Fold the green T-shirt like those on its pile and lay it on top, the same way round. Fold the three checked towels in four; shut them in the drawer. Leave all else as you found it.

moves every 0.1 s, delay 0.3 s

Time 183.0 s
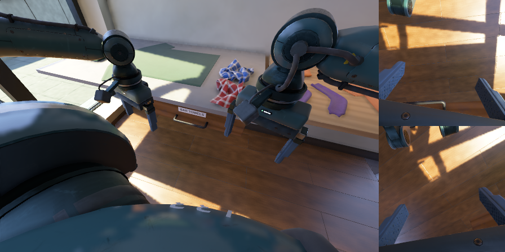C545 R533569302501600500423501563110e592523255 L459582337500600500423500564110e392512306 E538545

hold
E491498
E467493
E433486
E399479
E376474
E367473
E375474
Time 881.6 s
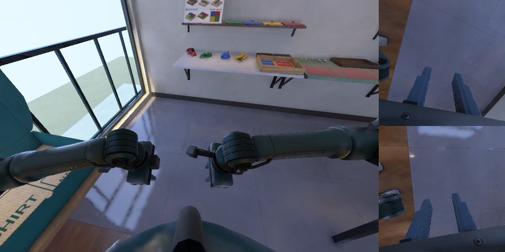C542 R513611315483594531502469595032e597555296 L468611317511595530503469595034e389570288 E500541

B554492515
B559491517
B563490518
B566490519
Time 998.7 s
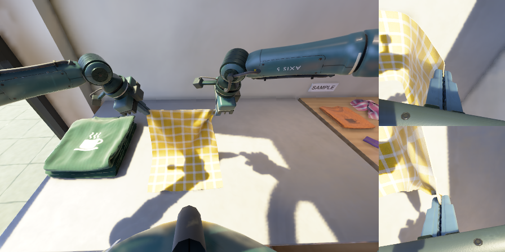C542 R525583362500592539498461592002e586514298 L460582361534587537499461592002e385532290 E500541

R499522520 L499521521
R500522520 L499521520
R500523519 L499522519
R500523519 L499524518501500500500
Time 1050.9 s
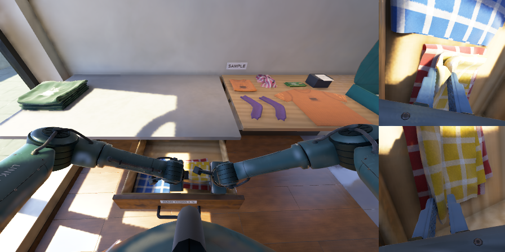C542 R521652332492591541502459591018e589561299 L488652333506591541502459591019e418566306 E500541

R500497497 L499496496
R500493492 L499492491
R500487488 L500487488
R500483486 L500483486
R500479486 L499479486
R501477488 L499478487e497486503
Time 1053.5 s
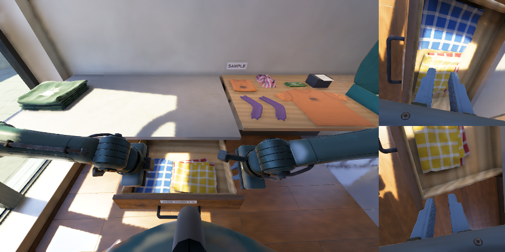C542 R536612316492592538501462593021e612537284 L463612317512592537502463593022e384541291 E500541

hold
L500500500500500500500
L500501499500500501497
L499505496
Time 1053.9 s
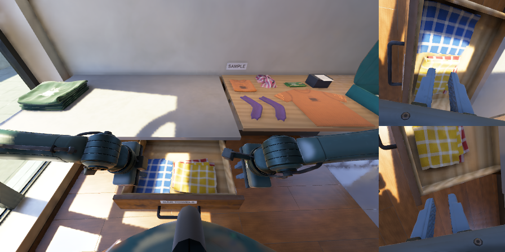C542 R538610316492593537501463593021e614536282 L460610317513592537502463593022e381540287 E500541

L498510492501500500493
L496516487
L495521484501500500496
L495524483501500500500
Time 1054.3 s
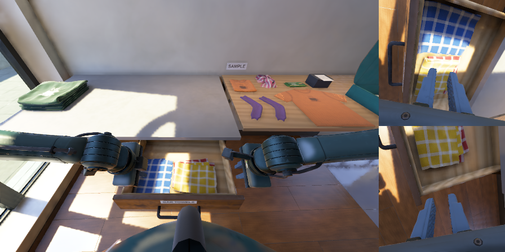C542 R538610316492592537501463593021e613536282 L460611316512592537502462593014e380542287 E500541

L495525484501500500494
L496525486502500500500e501514498
L496526488
L496526490502500501500
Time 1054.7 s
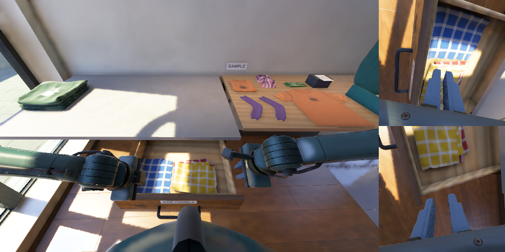C542 R538610316492592537501463593021e614536282 L458620310513591539502461592002e379548284 E500541

L495527491
L496528492502500500500
L496529493502500500500
L497528494502500500500
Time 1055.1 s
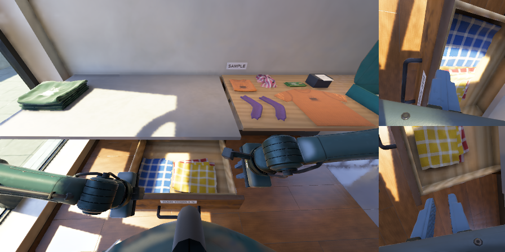C542 R538610316492592537501463593021e614536282 L456631305512590541502458591000e379554284 E500541

L497528495502500500500
L498529497502500500500
L499529500502500500500e507515502
L499525502503500500500e508513503
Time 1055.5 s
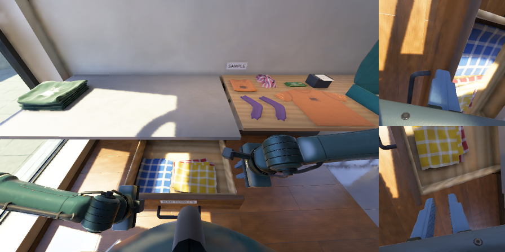C542 R538610316492592537501463593021e614536282 L455642302513589544502456590000e380562282 E500541

L499522504
L500516504502500500500
L500511503
L500506501
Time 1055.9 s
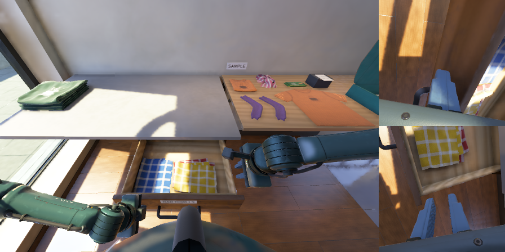C542 R538610316492593537501463593021e614536281 L454654302513588547502453588000e383568283 E500541

hold
hold
hold
L500499505501500500500
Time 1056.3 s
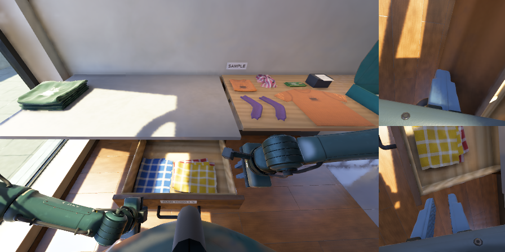C542 R538610316492592537501463593021e614536282 L454658304513587548502452587000e384570283 E500541

L500499511502500500500
L500500518502500500500
L500500524503500500500
L500500527504500500500
L500500527504500500500
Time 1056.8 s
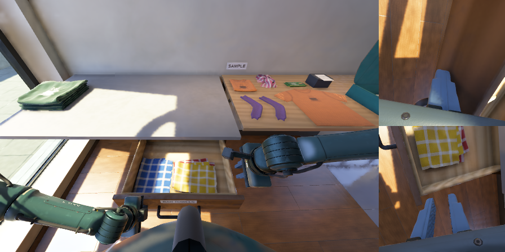C542 R538610316492592537501463593021e614536282 L454658306513586549502451587000e384569283 E500541

L500500527504500500500
L500500527505500500500e506497508
L500500527505500500500e506499507
L500499527505500500500e505500505
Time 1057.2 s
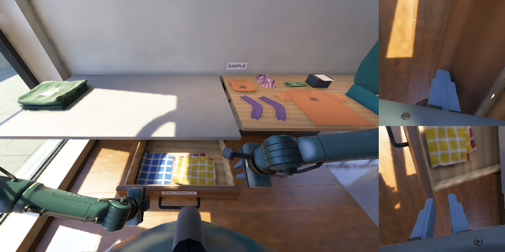C542 R538610316492592537501463593021e614536282 L455658316513584553502447585000e386569285 E500541

L500499526505500500500e505501505
Re499496501 L500499527506500500500e505501505
L500499527506500500500e505502504
L500499527506500500500e506502504
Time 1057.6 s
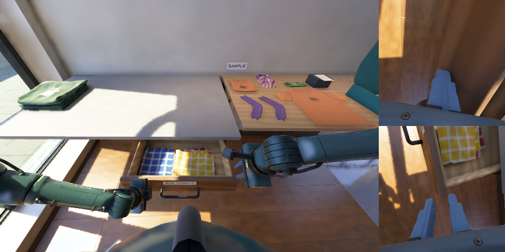C542 R538610316492592537501463593021e614536282 L455658325513581557501442582000e388569287 E500541

L499499526506500500500e507502505
L499499526506500500500
L499499526506500500500
L499499525505500500500
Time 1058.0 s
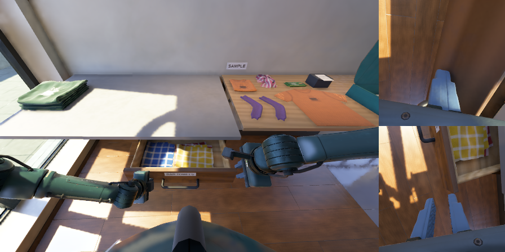C542 R538610316492592537501463593021e613535282 L455658335513577563501437577000e390569289 E500541

L499499525505500501500
L499499525505500501500
L499499526505500500500
L499499525505499500500
